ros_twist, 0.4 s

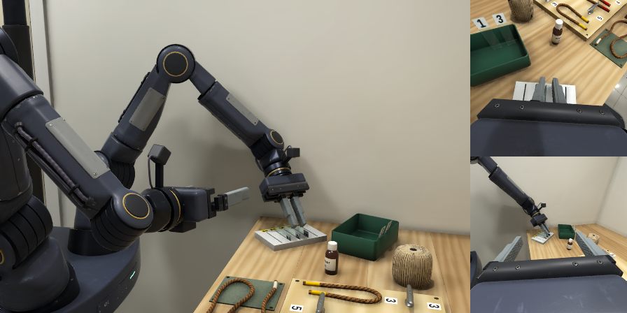R 427 -136 214, 39 92 -7, 92 -38 13, 110. L 557 173 58, 41 -57 -71, -81 -59 0, 14. Camera 622 -970 472, -18 96 -22, 98 19 0

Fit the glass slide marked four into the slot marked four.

right_twist: {linear: {x: 0.000, y: 0.000, z: 0.000}, angular: {x: 0.00, y: 0.00, z: 0.00}}
right_gripper: {position: 0.110}
left_twist: {linear: {x: 0.003, y: 0.004, z: -0.008}, angular: {x: 0.02, y: 0.01, z: 0.00}}
left_gripper: {position: 0.014}
